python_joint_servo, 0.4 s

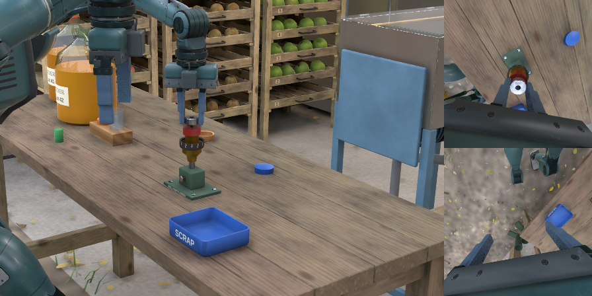R joints 114 51 -86 119 -66 102 -108, 353 -184 327, 0 0 -100, 0 100 0, 110. L joints 115 65 -120 115 96 -79 -44, 407 303 168, 1 0 -100, 100 0 1, 31. Torso joints 324. Base. Camera 606 -1254 622, -8 95 -32, 100 9 1
right.servo_j([1.983, 0.885, -1.494, 2.081, -1.146, 1.774, -1.889])
right.gripper.move(0.110)
left.servo_j([1.999, 1.134, -2.095, 1.999, 1.675, -1.374, -0.764])
left.gripper.move(0.031)
torso.move(0.324)
base.move(0.000, 0.000, 0.000)

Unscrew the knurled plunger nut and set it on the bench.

right.servo_j([1.979, 0.887, -1.496, 2.087, -1.150, 1.769, -1.887])
left.servo_j([2.004, 1.133, -2.109, 2.005, 1.669, -1.366, 0.141])
left.gripper.move(0.000)
torso.move(0.326)
